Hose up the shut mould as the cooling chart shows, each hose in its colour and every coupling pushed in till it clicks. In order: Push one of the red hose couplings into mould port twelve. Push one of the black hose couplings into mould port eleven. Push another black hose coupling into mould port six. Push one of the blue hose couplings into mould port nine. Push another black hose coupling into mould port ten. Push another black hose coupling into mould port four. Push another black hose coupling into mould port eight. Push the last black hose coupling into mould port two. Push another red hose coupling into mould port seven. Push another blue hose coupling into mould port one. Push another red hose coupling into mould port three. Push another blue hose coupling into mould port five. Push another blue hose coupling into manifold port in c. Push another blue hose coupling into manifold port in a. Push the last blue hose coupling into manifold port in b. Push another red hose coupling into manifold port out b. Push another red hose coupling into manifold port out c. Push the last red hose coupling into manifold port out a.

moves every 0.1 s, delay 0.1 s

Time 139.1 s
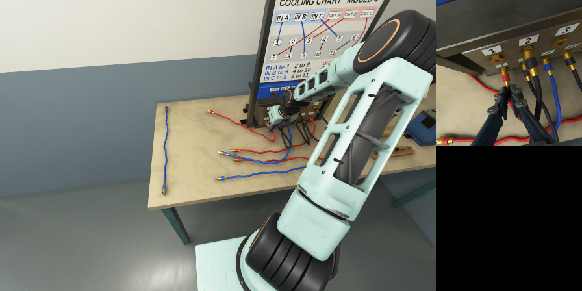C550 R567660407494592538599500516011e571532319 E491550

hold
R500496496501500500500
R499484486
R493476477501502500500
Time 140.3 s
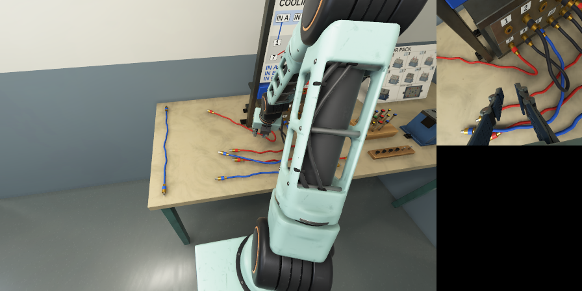C550 R549650388508592539597501478029e536513310 E491550

R477501488499519499500
R477500488500519499500
R476499488500519500500
R477500488500518500500
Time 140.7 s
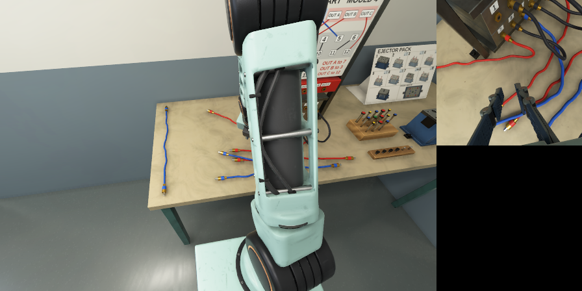C550 R539649383519592535587501451029e513514308 E491550

R477500488500518499500
R476500488500519499500
R477500488500519500500
R478501487499519500500
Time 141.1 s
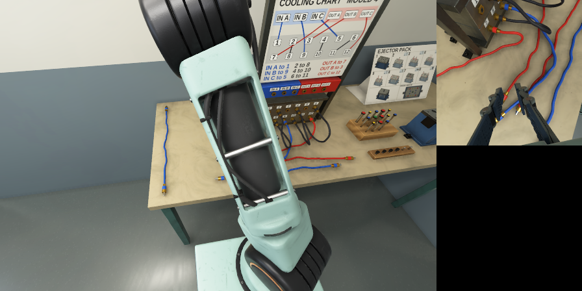C550 R529649377529591529570500428029e495517303 E491550

R477501487499518500500
R477501488500518500500e479509492
R478500488500519500500
R478500488500519500500
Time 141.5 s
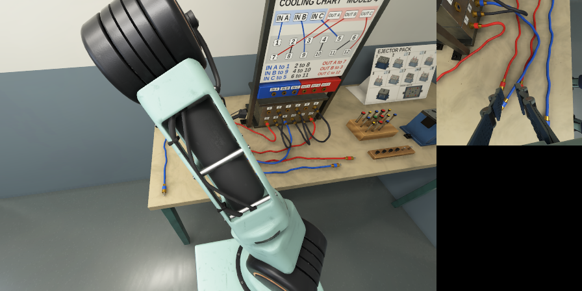C550 R519649372536591519546500411029e484522298 E491550

R477500488500518500500
R477501487499519500500
R477501487499519500500
R478500488500518500500
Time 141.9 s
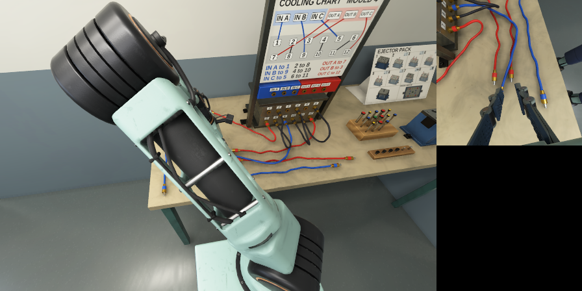C550 R509649366540591508519500402029e476526295 E491550

R477500487500519500500
R477500487500519501500
R478500488500519501500
R478500488500519500500
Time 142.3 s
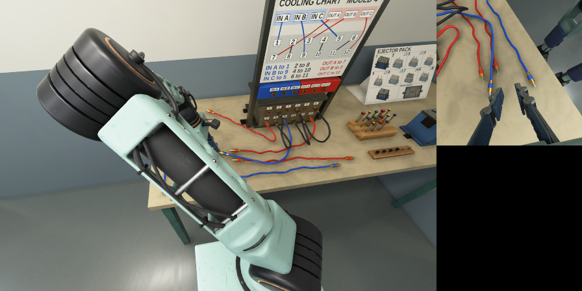C550 R499649361540591497490500400029e470531294 E491550

R477500488499518500500
R477500488499518500500
R478500488500519500500
R477500488500519500500
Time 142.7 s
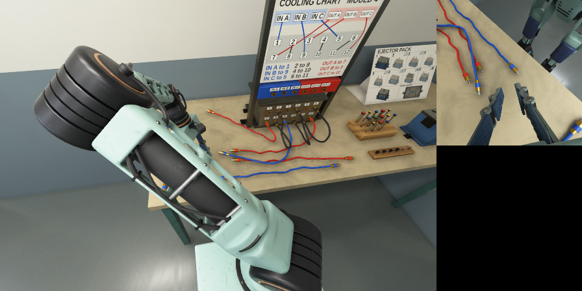C550 R489649356538591485463500407029e466535294 E491550

R477500487500519501500
R477500487499519501500
R477500487499519500500
R477500488500519500500
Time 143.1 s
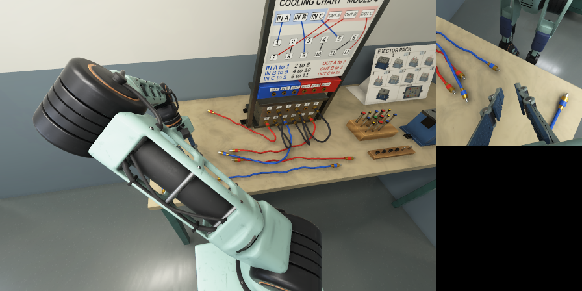C550 R479649350532591475438500422029e464538294 E491550

R477500488500519500500
R477500488500519501500
R477500488499519501500
R477500487499519501500
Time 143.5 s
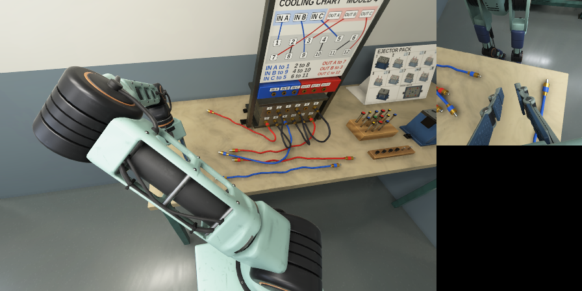C550 R468649345524591467418501443029e462540293 E491550

R476501487500519500500
R474503487500518500500
R470505484499518500500e487512487
R470510484499516500500e474529477
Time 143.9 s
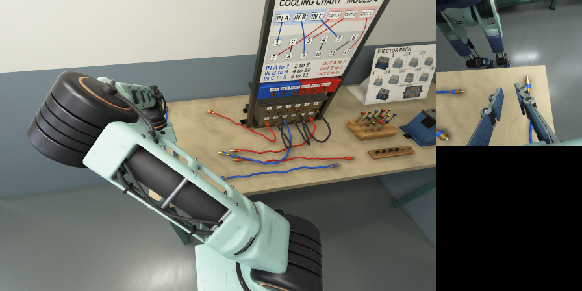C550 R458649339513591462405501468029e461541291 E491550

R477517488500510501500e474534479
R486518493500504501500e483526488
R495511498
hold
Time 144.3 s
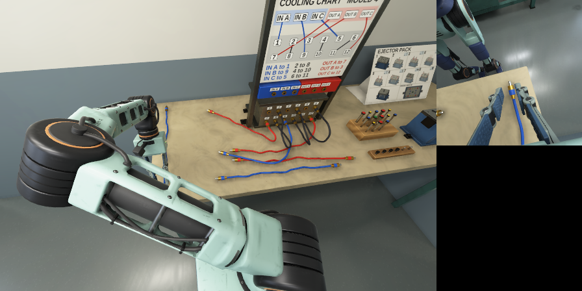C550 R448655334507591459401500484029e452553284 E491550

hold
R502513502
R503526504
R502527503
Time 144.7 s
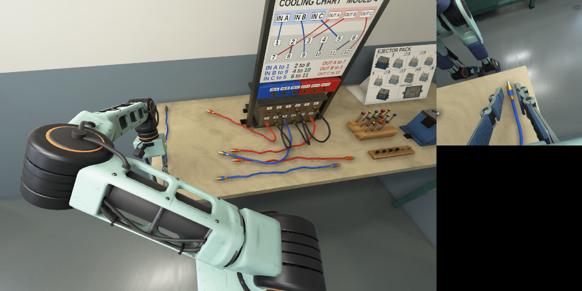C550 R447658334506591460401500484029e451555285 E491550

R500519501500501500500
R500510500
hold
R500500500
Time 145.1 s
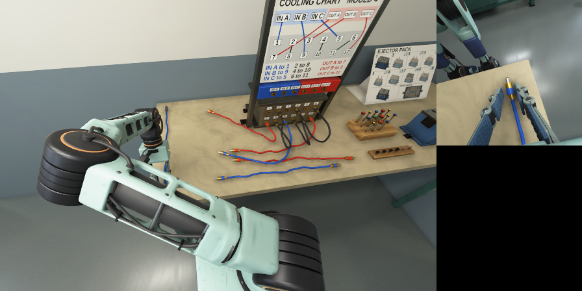C550 R448667335506591459401500485029e450560288 E491550

R500500500500500500471
R500500500
hold
hold
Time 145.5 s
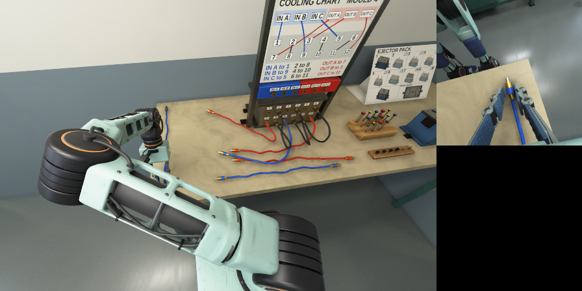C550 R448667335506591459401500485019e450560288 E491550

hold
hold
hold
hold
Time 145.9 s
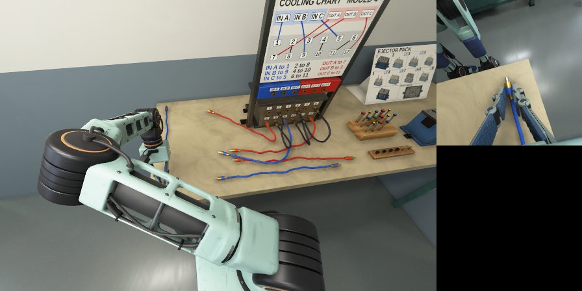C550 R448667335506591459401500485015e450560288 E491550

R502483501500499500500e502492495
R506467503500498500500e505483493
R518464508500492500500
R529471514500487500500
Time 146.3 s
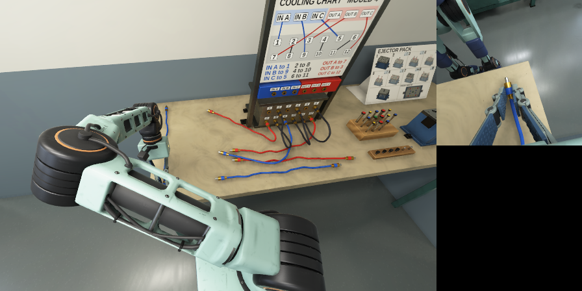C550 R449660336507591460401500483015e451556286 E491550

R531481516500483500500
R528488514500481499500
R524494512500481499500
R523495512500481499500
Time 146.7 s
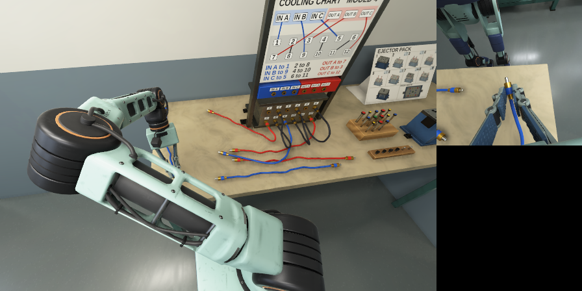C550 R461651342516591462408500460015e454550288 E491550

R525496512500481500500
R525497512500481500500e501498499
R524497512500481499500
R524497512500480499500
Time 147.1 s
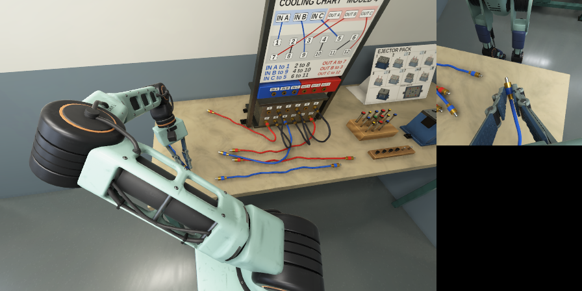C550 R472649347526591468423499436015e455548289 E491550

R524497512501480500500
R524496512501481500500
R523496512500481500500
R524497512500481500500
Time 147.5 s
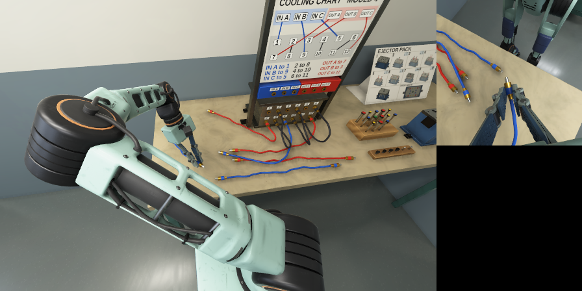C550 R483647352534591478446500416015e457545288 E491550

R524497512501481500500
R524496512501481499500
R523496512500481499500
R523496512500481500500
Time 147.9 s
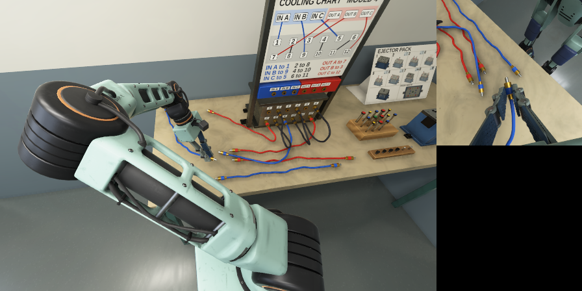C550 R493646357539591489472500404015e460541288 E491550

R524496513500481500500
R524496512501481500500
R523497512501481499500
R523497512500481499500
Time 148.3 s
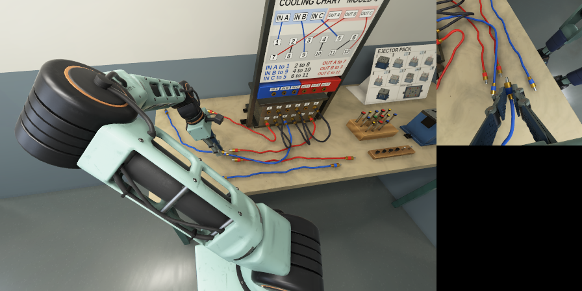C550 R504644363540591500501500400015e464534288 E491550

R523497512500481500500
R524496512500481500500
R524496512500482500500
R523496512500481500500
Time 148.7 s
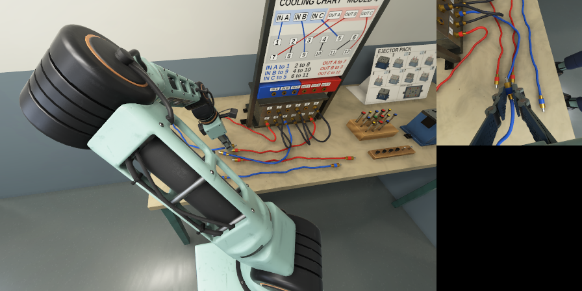C550 R514643368539591512530500405015e472528290 E491550

R523496512501481500500
R524496512501481500500
R524496512500481500500
R523496512500481500500
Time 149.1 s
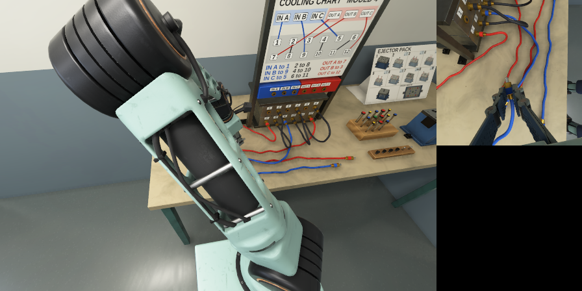C550 R525641373534591523556500417015e483520293 E491550

R523496512500481500500
R523497512500481500500
R523497512500481500500
R524496512500481500500
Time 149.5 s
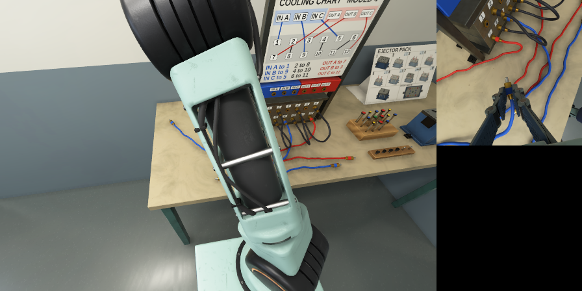C550 R535640379526591531577500436015e499513298 E491550

R524496512500481500500
R523496513500481500500
R524495513500481500500e544495505
R525495512500481500500e542497504
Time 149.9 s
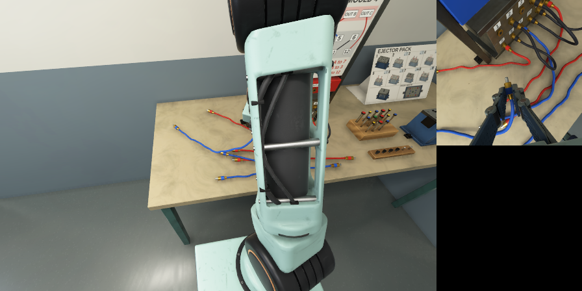C550 R545639384516591537592500461015e518509301 E491550

R524497512500480500500e543500503
R524498513501480500500e543503504
R525498515501481500500e542505505
R526499518500482500500e540509508
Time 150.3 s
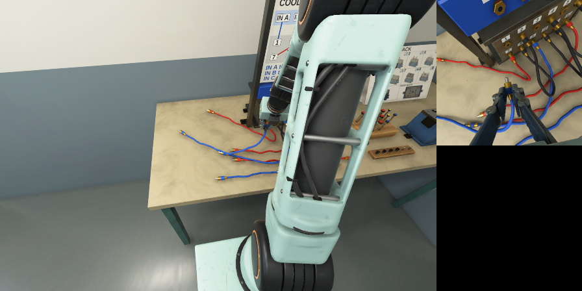C550 R555638390504591540599500489015e536509303 E491550

R526504525500484500500
R524509532500487500500
R514513530500493500500
R503513523
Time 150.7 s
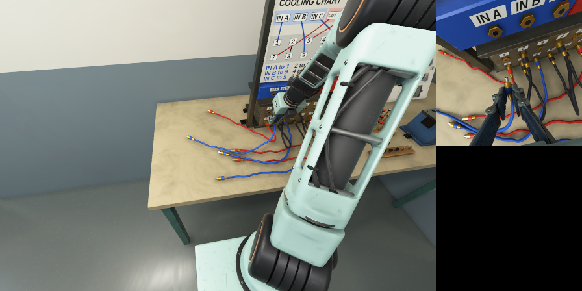C550 R566639400494592540599501514015e552516310 E491550

R498508512501500499500
hold
R500500500
hold
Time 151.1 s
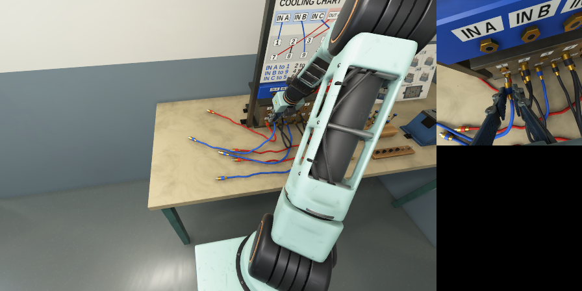C550 R567643407494591540599500516015e553520315 E491550

hold
hold
R500499503500499500500
R499498508500498500500
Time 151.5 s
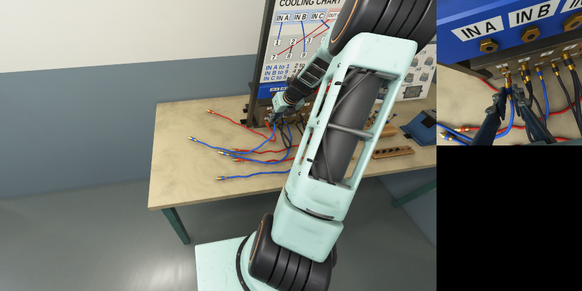C550 R567643407494591540599500515015e553520315 E491550

R498499510
R498500510
R498499511501500500500
R499498512502500500500
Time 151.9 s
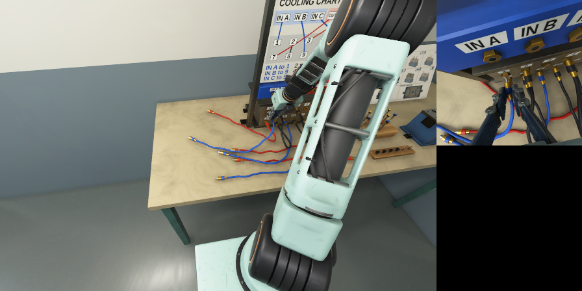C550 R566643411493591540599500517015e553522318 E491550

R499498514503500499500
R498497519504500499500
R498497520505500499500
R498496524506500499500
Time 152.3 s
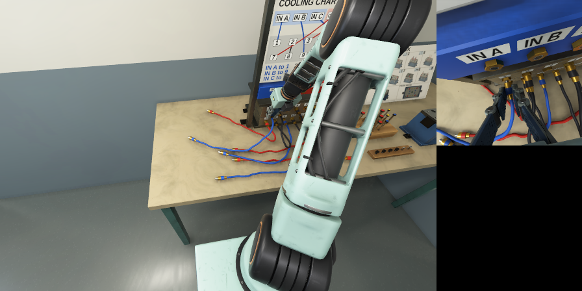C550 R566642414493592540598500517015e553523320 E491550

R498496525
R498495525507500500500
hold
R499496521
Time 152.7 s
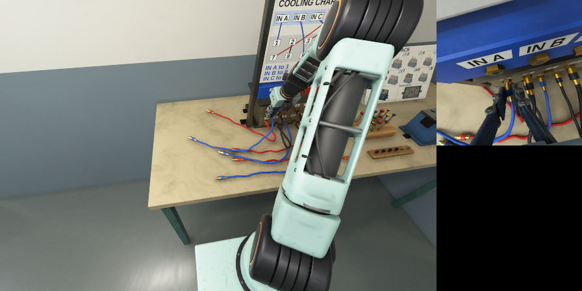C550 R566643415493591540598499518015e553524322 E491550

R499496516504501500500
R499498510502501500500
R499499505501500500500
R499500500500500500500
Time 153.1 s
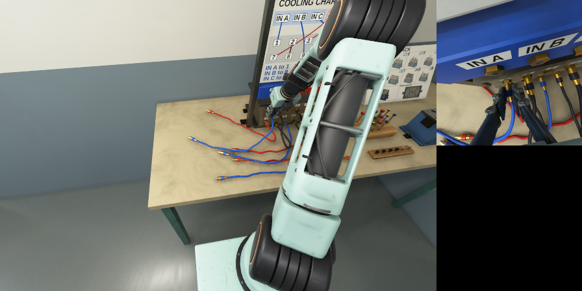C550 R566643415493592540598500517015e552524321 E491550

R499500499
hold
hold
R499500499500499501510
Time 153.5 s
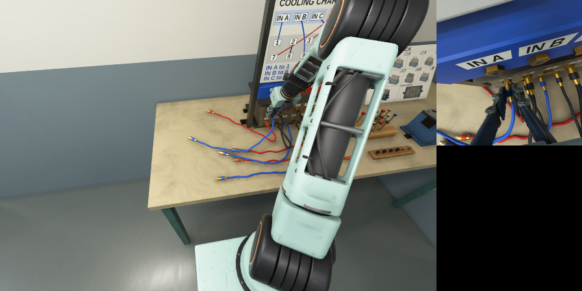C550 R566643414493592540599500517015e552523320 E491550

hold
R500500499500500500500
hold
hold
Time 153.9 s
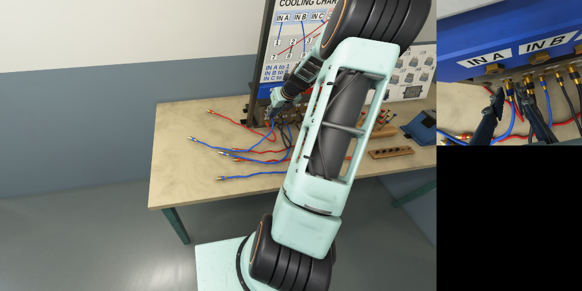C550 R566643414493591540598500517025e553523320 E491550

R500500500
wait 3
R501501496
R501502492
R502502490500501500500
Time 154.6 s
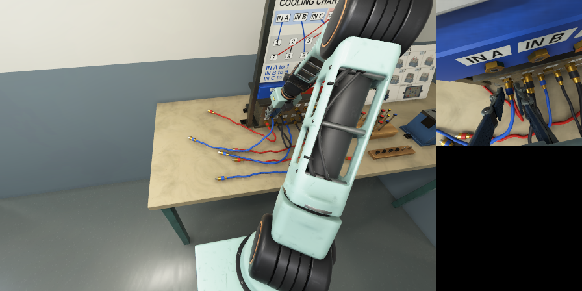C550 R566643413493591540598500517025e553523319 E491550

R502501490
R502502490499501500500
R501501491
R500501494
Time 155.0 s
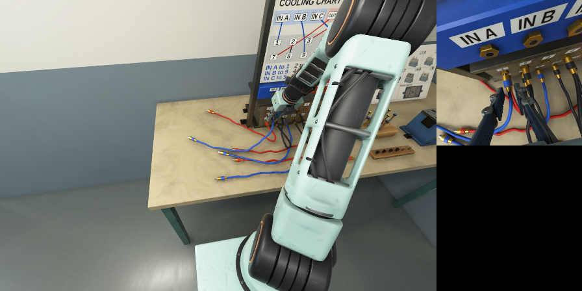C550 R567644408494592539599500516025e553522317 E491550

hold
hold
R500500501500500500475
hold
R500500500
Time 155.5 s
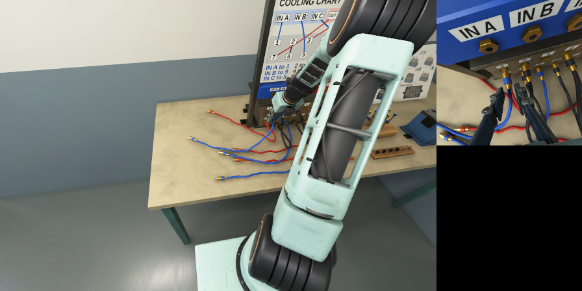C550 R567644407494592539599500516024e554521316 E491550

hold
hold
hold
hold
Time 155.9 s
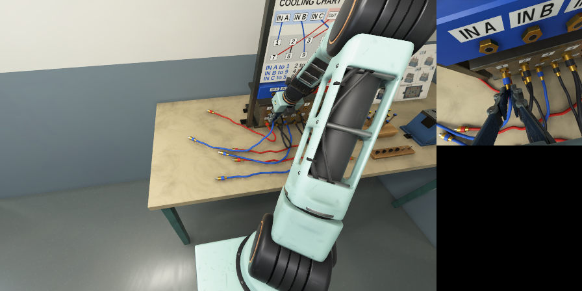C550 R567644407494592539599500516009e554521316 E491550

hold
hold
hold
R500500503501500500500
R500499507502500499500
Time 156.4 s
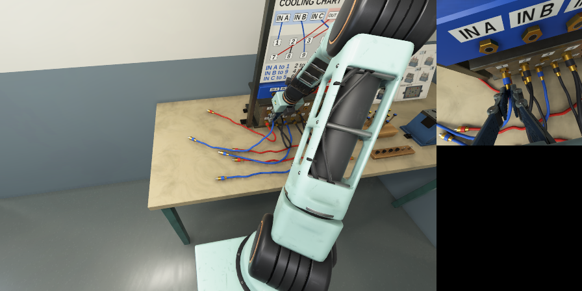C550 R567644408493592539599500516009e554521316 E491550

R500499510
R500498514503500499500
R499497518504500499500
R499497522505501499500
